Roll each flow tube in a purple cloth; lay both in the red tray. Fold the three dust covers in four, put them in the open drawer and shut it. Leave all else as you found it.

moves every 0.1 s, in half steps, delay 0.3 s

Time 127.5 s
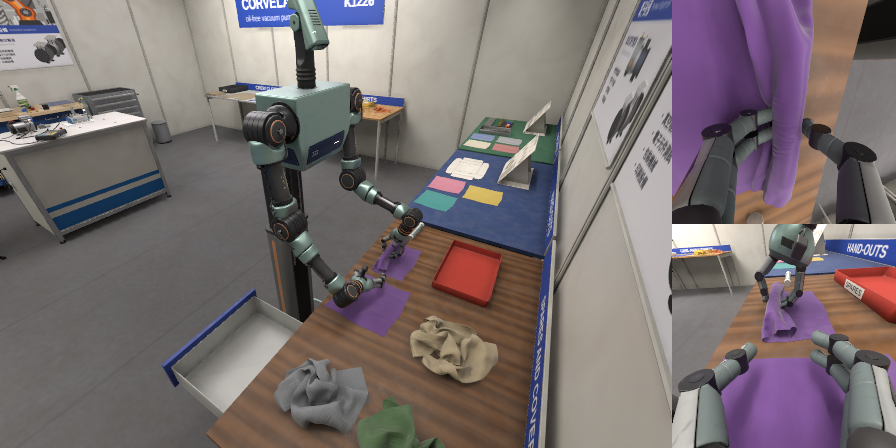C533 R531714484552531580584500445059t500461646i512537647m488538647e452639467 L554720529468593520422463550028t500525645i512481647m488481647e511639560

hold
Lm500501500
hold
hold
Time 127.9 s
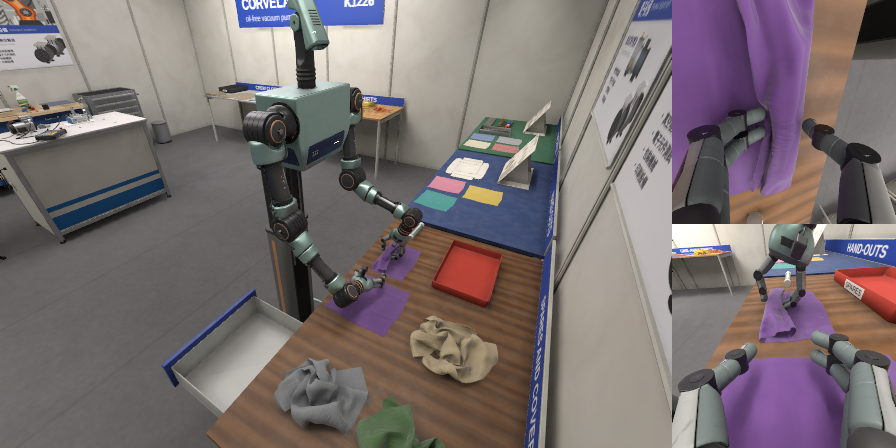C533 R531714484552531580584500445059t500461646i512537647m488538647e453639467 L554720529468593520422463550041t500529645i512471646m488471646e511639560

R506494498494498502500t500505500i500495500m500495500 L500488500498500494500
R512490493491500505500t500508500i500493500m500493500 L502478499494500490500t500494499i500504499m500504499
R513490490490500506500t500507499i500495499m500494499 L500476500490500487500t500489497i500508498m500508498
R513490490490500506500t500503500i500497500m500497500 L500474500490500487500t500486496i500510498m500510498
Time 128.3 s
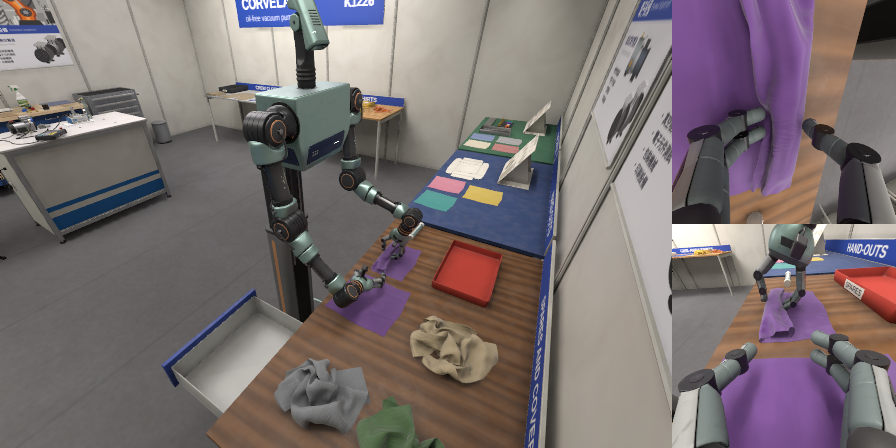C533 R531714484552531580584500445059t500461646i512537647m488538647e453639467 L554720529468593520422463550040t500529645i512472646m488472646e511639560

R516490492490500506500t500505500i500495500m500495500 L500474500493500488500t500503501i500499501m500498501
R516492492490500506500 L504476500491500488500
R517490489488500507500t500501500i500499500m500499500 L523482508486500491500t500509503
R517490489488500507500t500511497i500492498m500492498 L543486516481498495500
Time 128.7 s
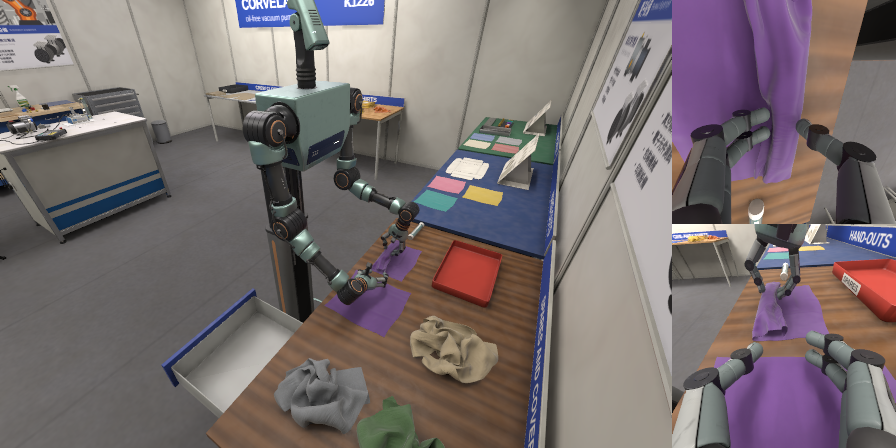C533 R534712482550539577584500446047t500468645i512532646m488532646e452639468 L555716529477596514419473552024t500520643i512478645m488478645e504639563

R516490492490500506500t500501500i500498500m500498500 L553488520477498496500
R516490492490500506500t500506499i500496500m500495500 L553488520475498497500i500499500
R515490490490500506500t500496501i500502501m500502501 L552488518475496497500
R513490490490500506500t500497501 L551488516475496497500
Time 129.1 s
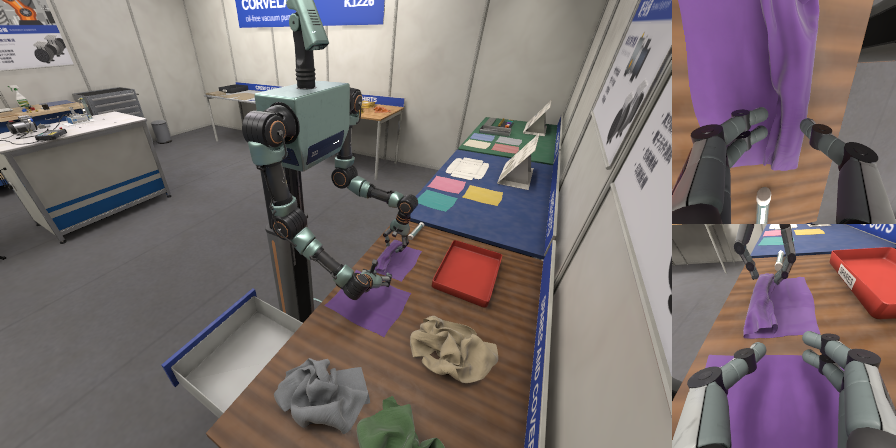C533 R538711480548548574584500446037t500473645i512527646m488527646e452639470 L560712530484599504417484554036t500527646i512474646m488474646e504640570

R513490490490500506500 L550488517475498497500
R515490490490500508500 L550486517477498496500
R515490490490500508500 L550488517477496496500
R515490490490500506500 L549490515477496496500
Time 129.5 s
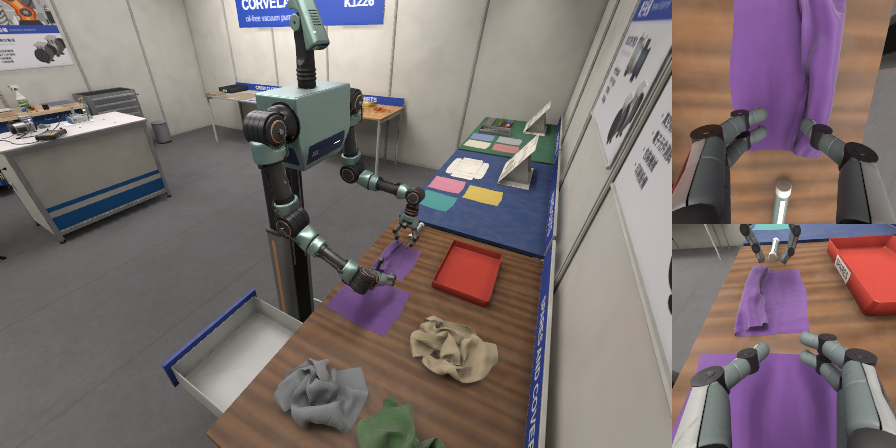C533 R541709477545556570584500446034t500474645i512526646m488525646e454639471 L572709533486598486416496554037t500527646i512474646m488474646e513638583

R509494495 L530492510486498497500
hold
hold
hold
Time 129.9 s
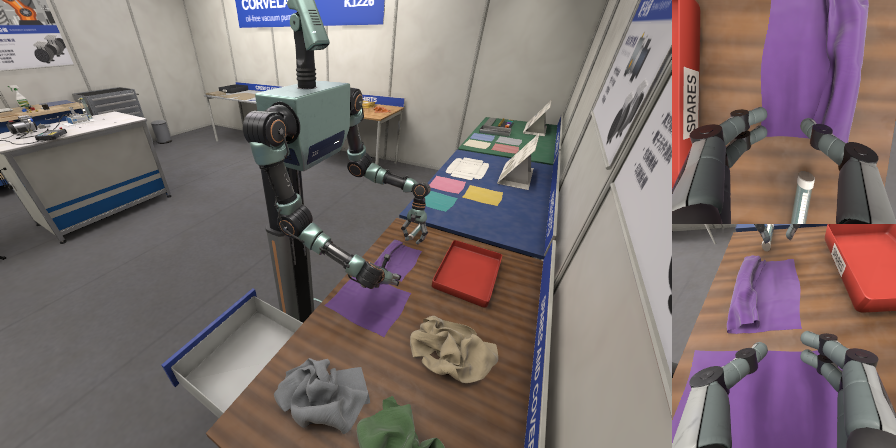C533 R545707475542564565584500446036t500473646i512526646m488526647e457638472 L584707537489594468415507551037t500527646i512474646m488474646e522635593

hold
hold
R497498499
R497498497 L499498498 B500501500
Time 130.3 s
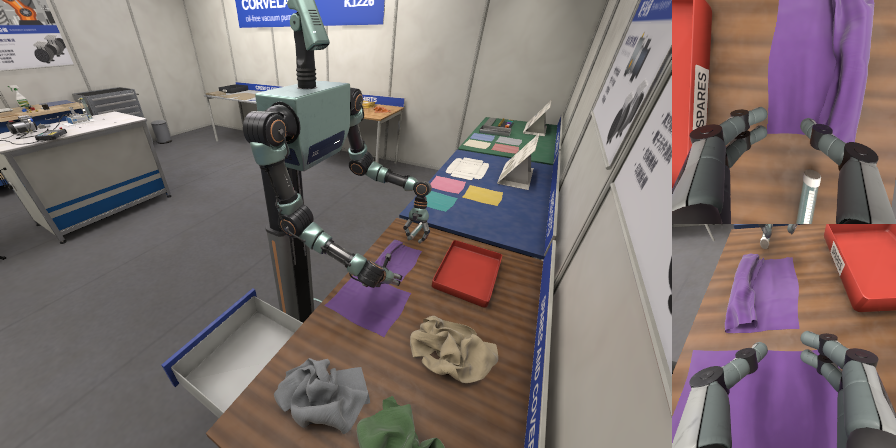C533 R545707475541564565584500446036t500473646i512526646m488526647e457638473 L585707537490594466415509551037t500527646i512474646m488474646e523634594

R498498494 L498498494 B499502500
R497498493 L497498493 B498503500
R496498491 L496498491 B497505500
R498498488 L496498489 B497506500
